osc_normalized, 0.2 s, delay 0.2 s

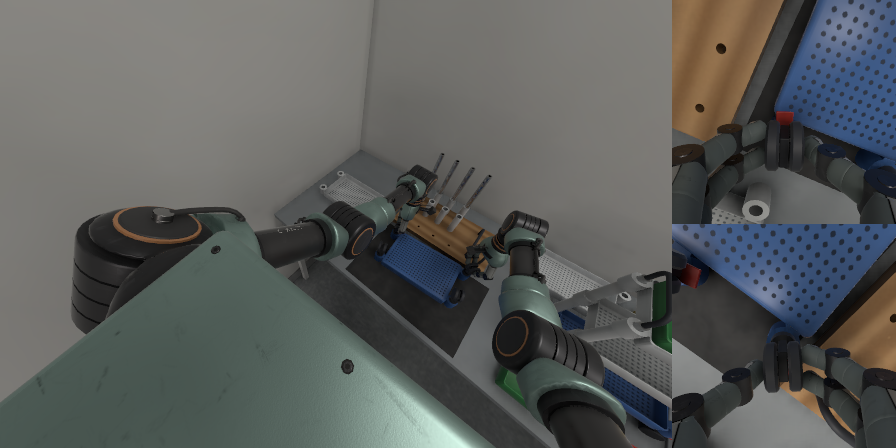R 634 -134 76, 0 0 -100, 77 64 0, 25, tips 0 -22 146, 12 21 147, -12 20 147. L 635 137 75, 0 0 -100, -95 -32 0, 26, tips 0 22 146, 12 -21 147, -12 -21 147. Base. Head 37 55. Camera 113 44 768, 45 35 -82, 61 -79 0

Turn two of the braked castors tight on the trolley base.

[-0.022, -0.008, -0.003, 0.010, 0.008, -0.659, 0.86, 0.000, 0.077, -0.029, 0.000, -0.043, -0.011, 0.000, -0.053, -0.016, -0.018, 0.004, 0.004, -0.002, 0.000, -0.674, 0.86, 0.000, -0.059, -0.034, 0.000, 0.052, -0.016, 0.000, 0.048, -0.017, 0.000, 0.000, 0.000, 0.000, 0.000]
